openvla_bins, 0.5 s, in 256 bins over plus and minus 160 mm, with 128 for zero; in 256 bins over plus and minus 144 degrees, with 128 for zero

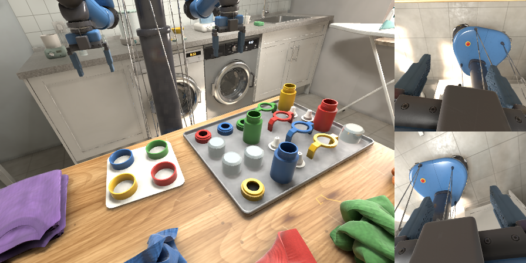R -357 -218 690, 7 81 58, -96 21 -18, 94. L 124 -322 779, 7 81 58, -96 21 -18, 94. Base. Camera 423, -7 -81 -58

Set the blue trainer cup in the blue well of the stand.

128 128 128 128 128 128 255 128 128 128 128 128 128 255 191 101 120
